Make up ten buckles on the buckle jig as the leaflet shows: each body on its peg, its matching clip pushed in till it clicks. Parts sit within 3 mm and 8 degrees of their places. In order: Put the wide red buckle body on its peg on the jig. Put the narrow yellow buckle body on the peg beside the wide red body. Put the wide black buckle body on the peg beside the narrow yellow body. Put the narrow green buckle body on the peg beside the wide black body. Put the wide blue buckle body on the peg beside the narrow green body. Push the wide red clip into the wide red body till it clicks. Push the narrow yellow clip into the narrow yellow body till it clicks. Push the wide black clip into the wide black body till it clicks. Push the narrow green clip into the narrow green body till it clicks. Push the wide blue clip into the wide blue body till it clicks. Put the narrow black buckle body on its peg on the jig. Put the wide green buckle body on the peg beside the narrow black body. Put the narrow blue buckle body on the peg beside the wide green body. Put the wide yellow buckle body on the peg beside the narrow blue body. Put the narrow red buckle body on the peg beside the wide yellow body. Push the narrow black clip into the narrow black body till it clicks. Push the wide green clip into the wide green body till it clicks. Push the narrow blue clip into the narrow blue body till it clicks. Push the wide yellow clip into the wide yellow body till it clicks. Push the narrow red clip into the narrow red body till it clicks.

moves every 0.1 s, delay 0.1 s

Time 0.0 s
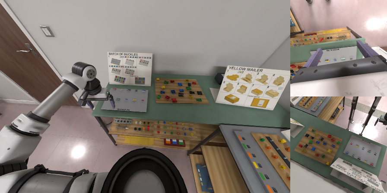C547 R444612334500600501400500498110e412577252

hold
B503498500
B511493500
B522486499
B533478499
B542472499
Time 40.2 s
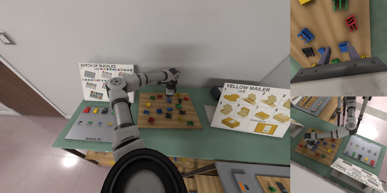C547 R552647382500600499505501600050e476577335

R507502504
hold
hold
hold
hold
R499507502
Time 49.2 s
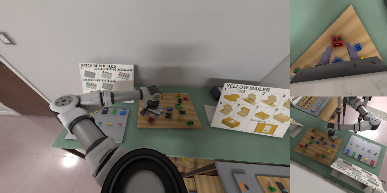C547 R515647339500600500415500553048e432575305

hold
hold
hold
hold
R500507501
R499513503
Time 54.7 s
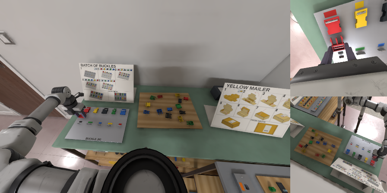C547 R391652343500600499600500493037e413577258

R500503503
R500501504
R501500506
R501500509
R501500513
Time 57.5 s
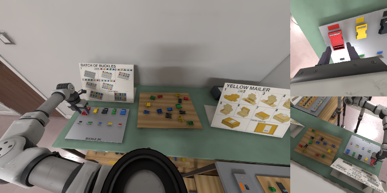C547 R393649351500600499600500492049e414575264

R541483498500520500500
R556487498500527500500
R565493497500531499500
R569497497500533499500
R570500496500534499500
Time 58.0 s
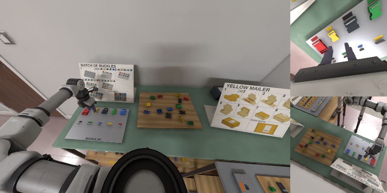C547 R417642350499600499588500452038e414570261

R571500497500534499500
R571500497499534499500
R571500497499534499500
R570500497500534499500e505504525
R570500497500533499500
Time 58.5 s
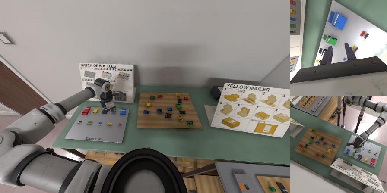C547 R457642348499600500540500408038e415569269

R570500497500533499500
R570500497500534499500
R570500497500534499500
R571500496499533500500
R570500496499533500500
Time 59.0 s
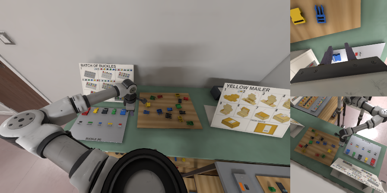C547 R492642346499600500482500402038e423570290

R570500497500533499500
R570500497500534499500
R570500497500534499500e543507550
R570502497500533500500e547508548
R570504497500533500500
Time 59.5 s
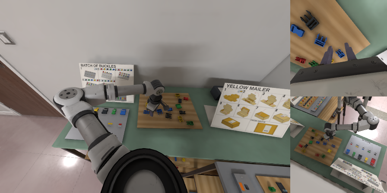C547 R525642345500600500434500425038e443572316

R570506496500534500500
R568508496500533499500
R562509497500530499500
R553508498500525499500
R536506499500517500500
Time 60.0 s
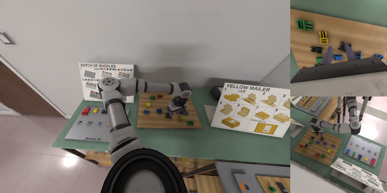C547 R558645343500600500404500472038e472575333

R520505499500509500500
R507503500500504500500
R502501500
hold
hold
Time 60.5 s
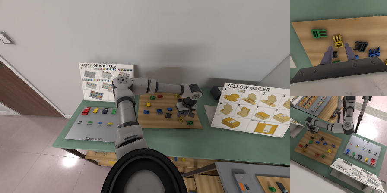C547 R566647342500600500401500485038e477576335

hold
R499506501
R499513502
R499516502
R500514501500499499462
R500510500
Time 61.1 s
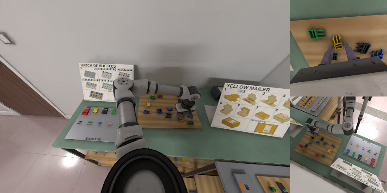C547 R566652343500600500401500484038e477579335

R500505500500500500500
R500502500
hold
hold
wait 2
R500492500
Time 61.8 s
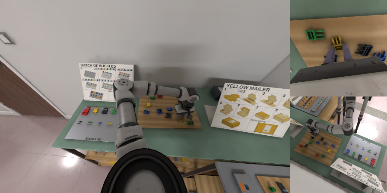C547 R566654343500600500401500484025e477579335

R498484500500499500500
R490477500500494500500
R477477500500488500500
R460479500500479500500
R445485499500471500500
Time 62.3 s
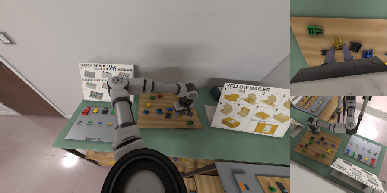C547 R557644343500600500405500469025e468573332

R435492499500466500500
R432497499500464500500
R431499499499463500500e443498457
R432500499499463501500e447499454
R432500499500463501500
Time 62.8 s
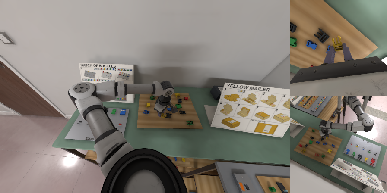C547 R523642342501600500442500419025e439571312

R431500499500464501500
R431500499500464500500
R431500499500464500500
R432500499500463501500
R432500499500463501500
